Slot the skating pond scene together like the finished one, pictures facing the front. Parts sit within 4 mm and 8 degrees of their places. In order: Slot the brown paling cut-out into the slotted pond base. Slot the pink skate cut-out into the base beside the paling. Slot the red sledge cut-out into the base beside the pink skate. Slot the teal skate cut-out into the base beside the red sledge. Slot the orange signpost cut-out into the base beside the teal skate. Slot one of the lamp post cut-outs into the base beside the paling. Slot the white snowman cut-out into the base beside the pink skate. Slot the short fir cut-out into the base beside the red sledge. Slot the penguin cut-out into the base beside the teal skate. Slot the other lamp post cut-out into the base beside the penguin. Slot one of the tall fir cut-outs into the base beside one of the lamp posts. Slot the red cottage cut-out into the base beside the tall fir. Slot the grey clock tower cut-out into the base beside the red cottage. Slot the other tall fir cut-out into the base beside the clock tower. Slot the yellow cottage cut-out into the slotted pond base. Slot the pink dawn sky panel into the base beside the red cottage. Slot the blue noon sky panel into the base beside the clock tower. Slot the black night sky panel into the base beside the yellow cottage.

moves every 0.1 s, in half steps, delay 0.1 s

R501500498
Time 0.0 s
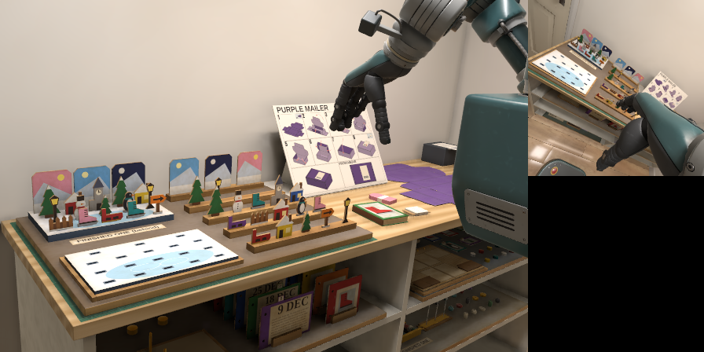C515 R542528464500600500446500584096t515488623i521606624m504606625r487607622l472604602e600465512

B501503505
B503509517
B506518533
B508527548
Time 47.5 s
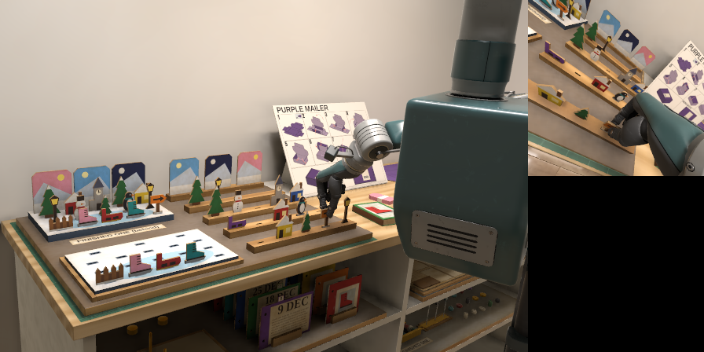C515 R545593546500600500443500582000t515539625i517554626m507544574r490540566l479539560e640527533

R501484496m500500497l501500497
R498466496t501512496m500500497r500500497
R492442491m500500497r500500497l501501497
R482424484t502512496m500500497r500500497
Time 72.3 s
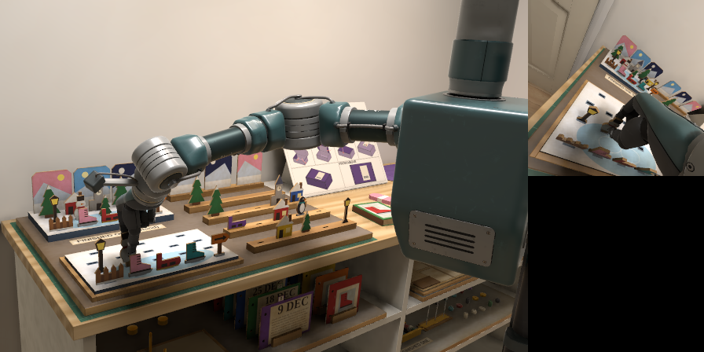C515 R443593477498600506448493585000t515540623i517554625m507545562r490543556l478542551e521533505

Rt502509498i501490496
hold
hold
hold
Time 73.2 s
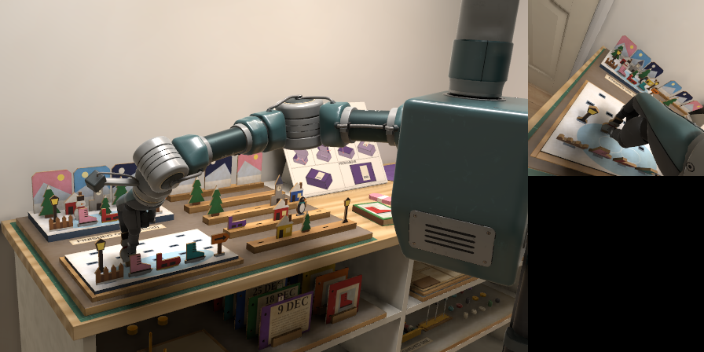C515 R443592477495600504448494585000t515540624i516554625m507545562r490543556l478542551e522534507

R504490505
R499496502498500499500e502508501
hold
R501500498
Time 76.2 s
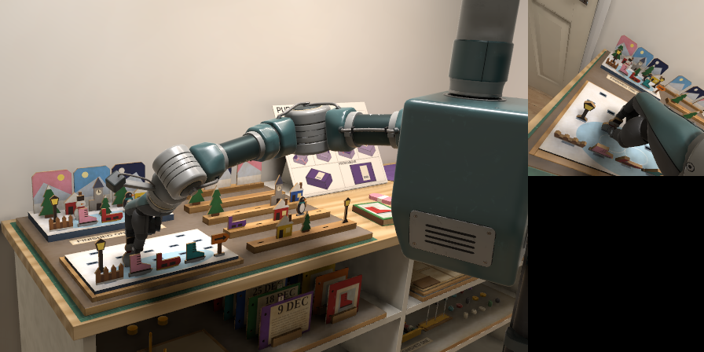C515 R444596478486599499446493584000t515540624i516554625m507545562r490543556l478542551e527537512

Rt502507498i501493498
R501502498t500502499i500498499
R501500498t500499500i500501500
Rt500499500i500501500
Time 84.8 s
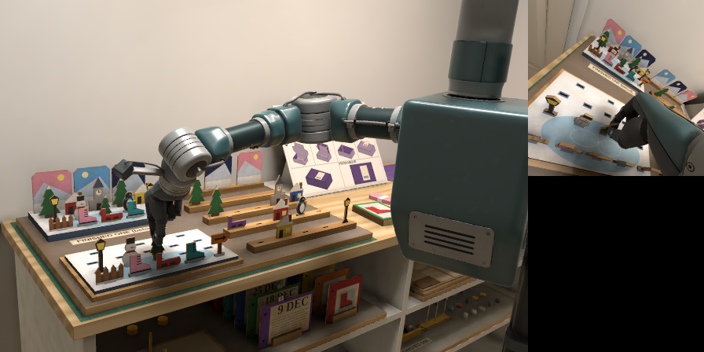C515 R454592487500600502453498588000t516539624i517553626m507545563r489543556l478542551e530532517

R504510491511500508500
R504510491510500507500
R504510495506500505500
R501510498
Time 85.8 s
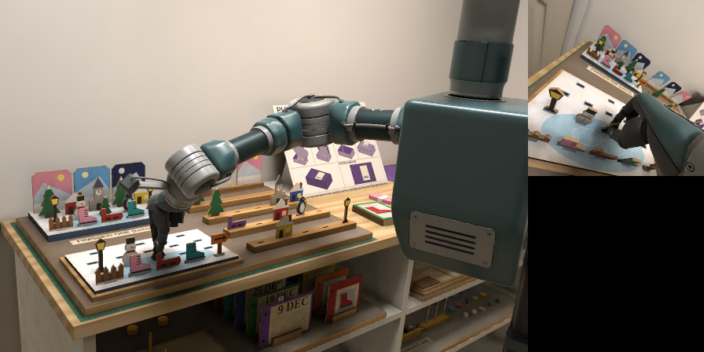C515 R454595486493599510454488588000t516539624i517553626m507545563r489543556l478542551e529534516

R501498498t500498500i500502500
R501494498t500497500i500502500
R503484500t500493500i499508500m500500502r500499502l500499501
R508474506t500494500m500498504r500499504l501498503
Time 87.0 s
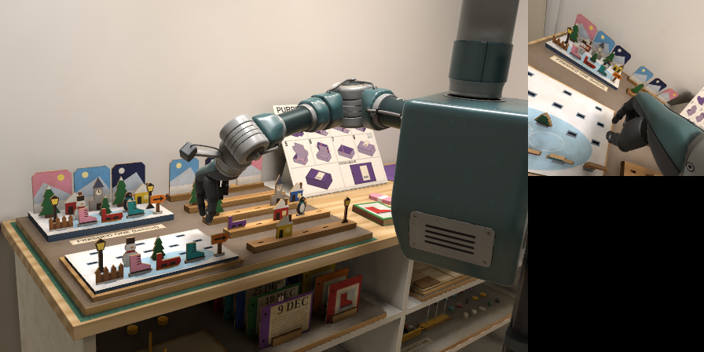C515 R477584510495600507451491587007t516531625i516563626m507544571r490540565l478540558e555525538

R576486575496494495500
R577488577495496496500m500500502l500500501
R577492577497496498500l500499501
R576494575498494496500
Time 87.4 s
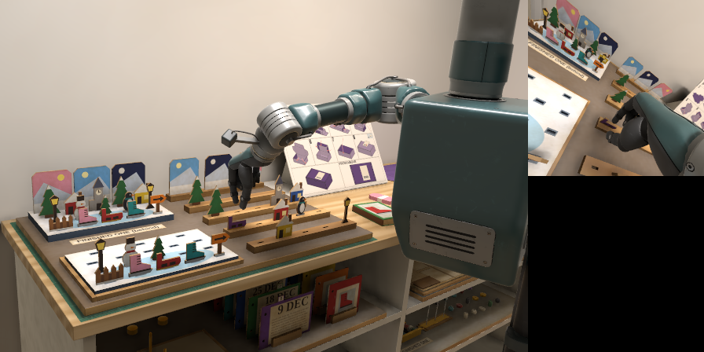C515 R494582527498600504447496585007t516531625i516563626m506544573r490540566l478540559e580524546

R575496577498496496500
R576498578497496498500
R577504577
R576508575
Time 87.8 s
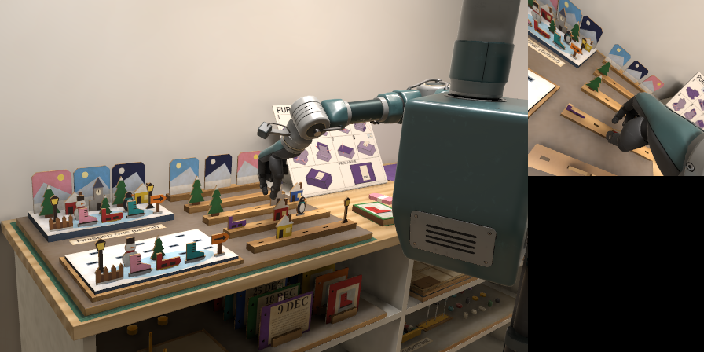C515 R511581545500600501444499583007t516531625i516563626m506544574r490540566l478539559e605524546

R572514570
R564516564
R548514546500500500500
R528510526
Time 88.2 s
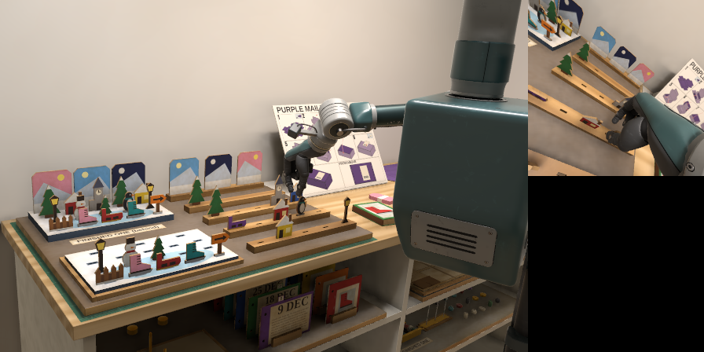C515 R527584561500600500444500583007t516531625i516563626m506544574r490540566l478539559e624526542

R513506510
hold
hold
R500498497
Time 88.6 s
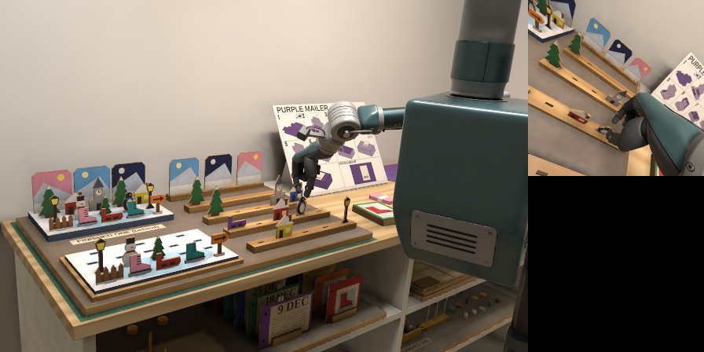C515 R530586565500600500444500583007t516531625i516563626m506544574r490540566l478539559e628526540

hold
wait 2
R500514497
R498528499500500497500t500505500i500497500
R500530500t499507500i500494500
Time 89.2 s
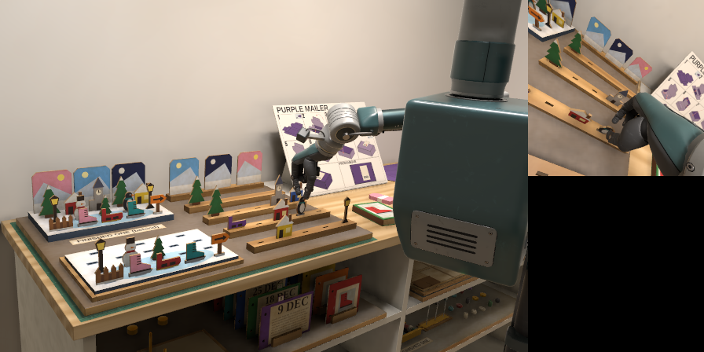C515 R530588565500600500444500583007t516531625i516563626m506544574r490540566l478539559e627527540

R501524498500500500500
R501514496t500506500i501494500
R501508496t500506500i501494500
R500504497t500505499i501494499
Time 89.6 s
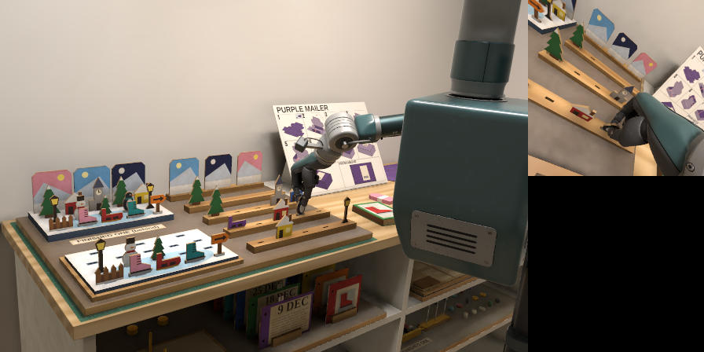C515 R530593565501600500444501583000t515539625i516556626m506544575r490540566l478539559e626527541

Rt500505498m500500499
R501502498t501509496i501492496m500500497r500500498l501501498
Rt502514495i502488495r500500497
Rm500500497l501501497
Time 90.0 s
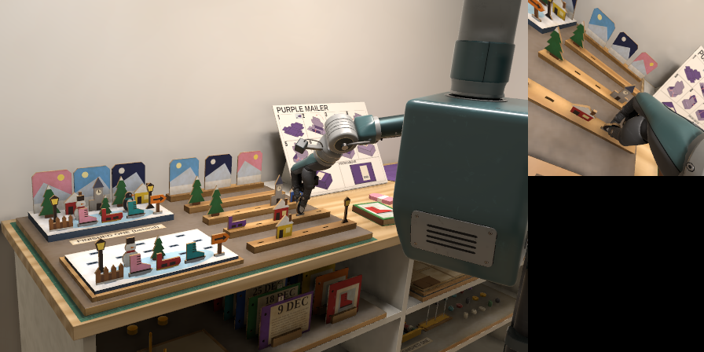C515 R530594565501600500444501583000t515540624i516555626m506544573r490540565l479539558e626527541

R500496497t501512496m500500497r500500497
R500484497m500500497r500500497l501500498
R498464496m500500497l500500498
R494438491m500500497r500500497l500500498
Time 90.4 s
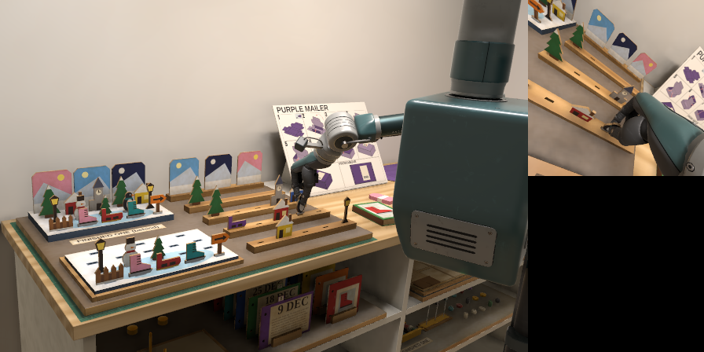C515 R530592565501600500444501583000t515541624i516555626m506544569r490540562l479540555e626527541

R487420480
R468422460t502512496m500500497r500501497l500501498e473482509
R446438442500502500500e447480517
R433462429m500500497r500501498l500501498e426480521
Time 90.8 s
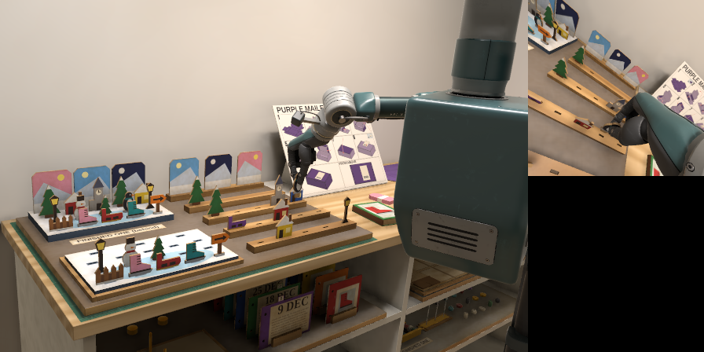C515 R525576559501600500444500583000t515541624i516555626m506544566r490541559l478541553e624525542

R428482423501502498500
R428494420502502501500
R427506417502504501500m500501499r500501499l500501499
R429514418500504500500
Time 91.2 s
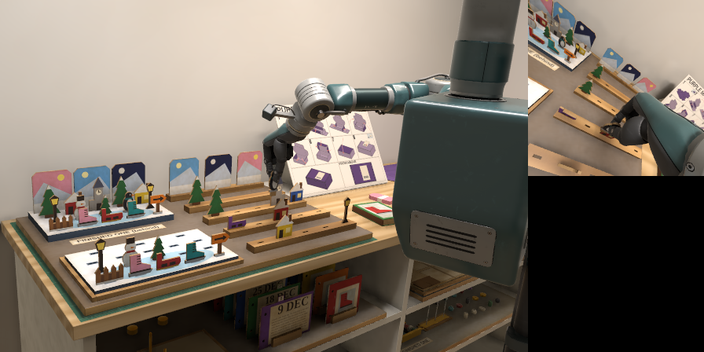C515 R509573543500600501445499584000t515541624i516555626m506544564r490541557l478541552e605521546

R428520420
R429524421500502500500r500501499
R431526422500504500500
R431528422e397504477
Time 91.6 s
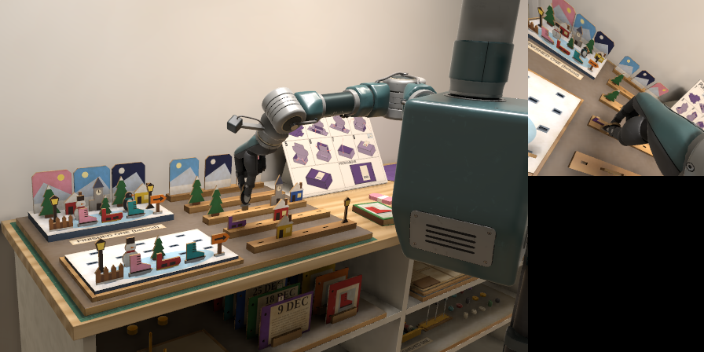C515 R493577525501600501448500585000t515541624i516555626m506545563r490542556l478542551e581522546

R430530424502502501500e396510468
R430530424e402516463
R431530422
R436528426
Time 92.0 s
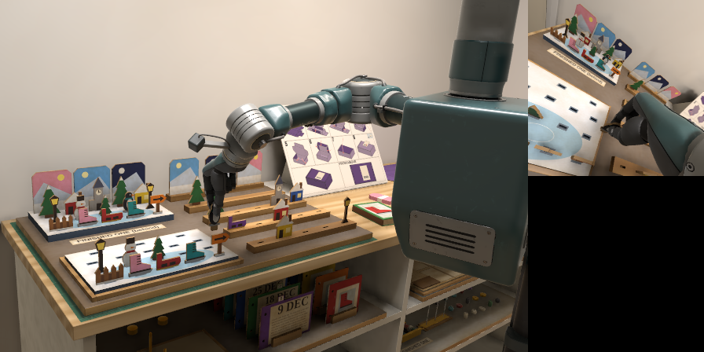C515 R478584509501600502449499586000t515541624i516555626m506545563r490543556l478542551e558524539

R441522435
R456516452499500502500
R474508468
R489502484
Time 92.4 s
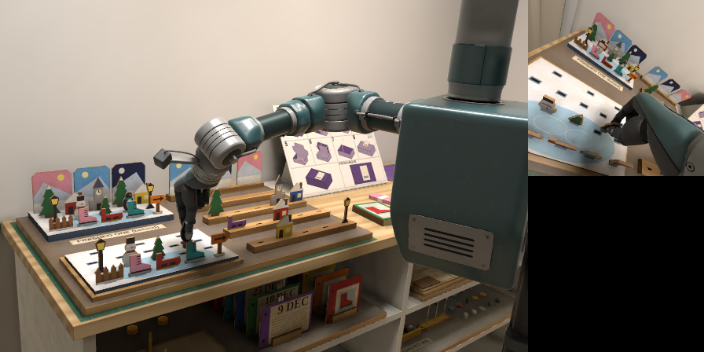C515 R466589497500600502449499586000t515541624i516555626m506545563r490543556l478542551e542527529

hold
hold
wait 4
R502502497
R504504495501498498500
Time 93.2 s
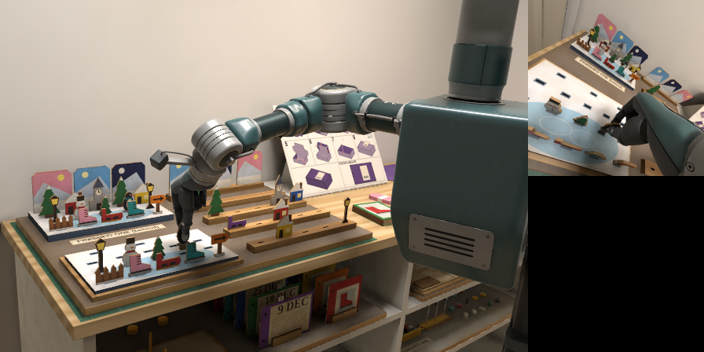C515 R465589496500600501449499586000t515541624i516555626m506545563r490543556l478542551e541528528

R504508495502496497500
R502510494
R501510496502500501500
R501508496503500502500
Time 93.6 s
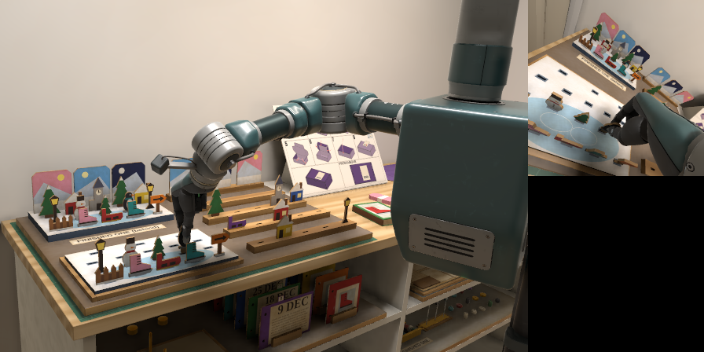C515 R466591495501600502447499585000t515541624i516555626m506545563r490543556l478542551e540528528

R504508495505500504500
R504510495505500504500
R501512496
R501512496
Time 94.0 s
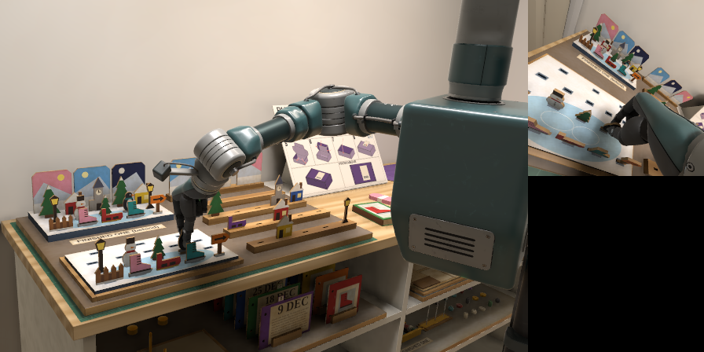C515 R466592495499600505447495585000t515541624i516555626m506545563r490543556l478542551e540529527

R501508498
R501504498
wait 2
Rt502506498i501494498
R501502498t501500500i500499500
Rt500499500i500501500
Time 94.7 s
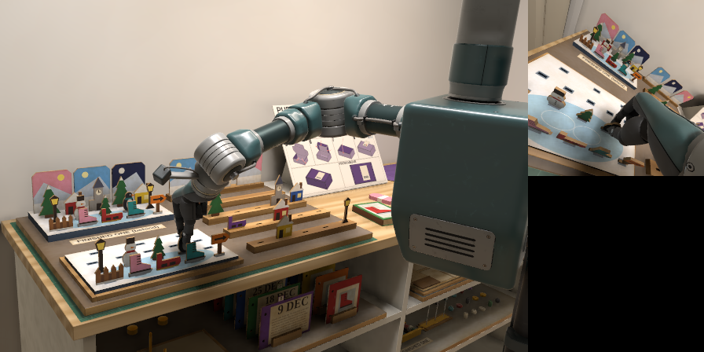C515 R466594495499600505447495585000t515541624i517555626m506545563r490543556l478542551e540530527

R501500498t500498500i500502500
R501498498t500498500i500502500
R502492497t500498500i500503500
R504482498t500492500i499507500m500498503r500500503l501498502
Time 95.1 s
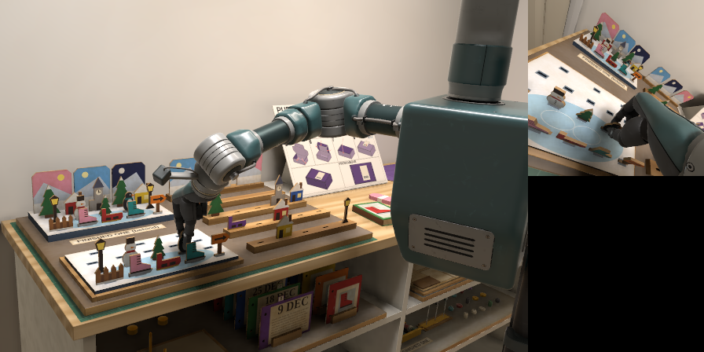C515 R466594495499600505447495585000t515538625i516558626m506545563r490543556l478542551e540530527

R509472504i499505500m500498505r500499504l500499502
R534470521m500499508r500498507l500499504
R562470537l500499503
R580476551m500500504r500500504l501498504
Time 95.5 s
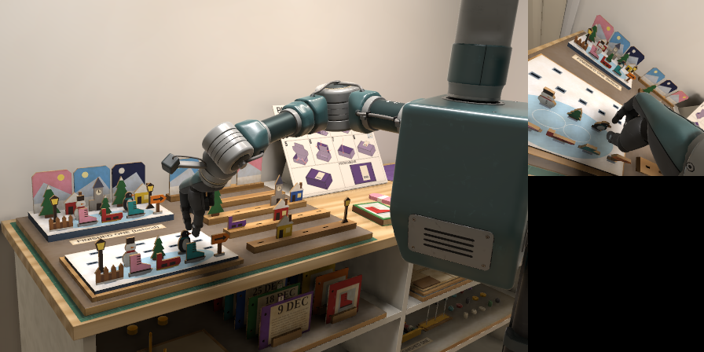C515 R471588498499600505447495585007t515531625i516563626m506543569r490541561l478541554e543527530

R588480557500498500500m500500502r500500502l501498503
R592486558498498499500m500500502r500500502l501499504
R592488558498498499500m500500502l500500502
R592490558498498499500m500501502r500499502
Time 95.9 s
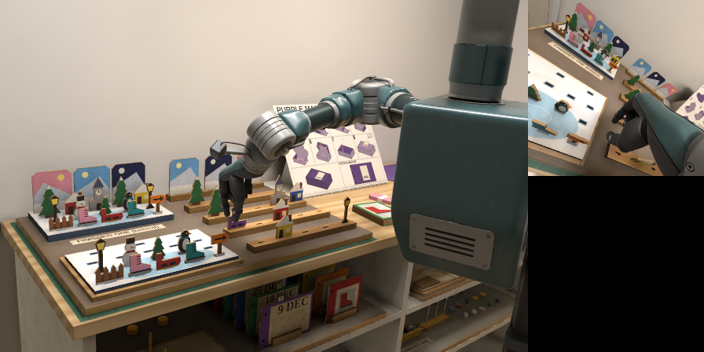C515 R491584511499600504447496584008t515531625i516563626m506543573r490541565l479539559e564524541

R594490559498498499500l500500501
R594492559497498498500
R592492558
R592494558498498499500
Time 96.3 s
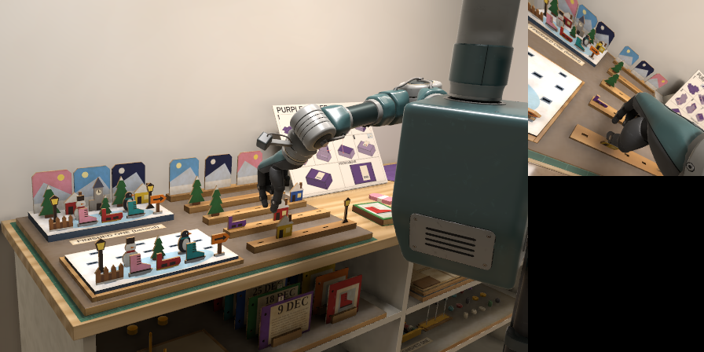C515 R511583525499600502445498584008t515531625i516563626m506544574r490540566l479539560e592524547

R592494558498498499500
R592494560
R591496559
R592498558498498499500
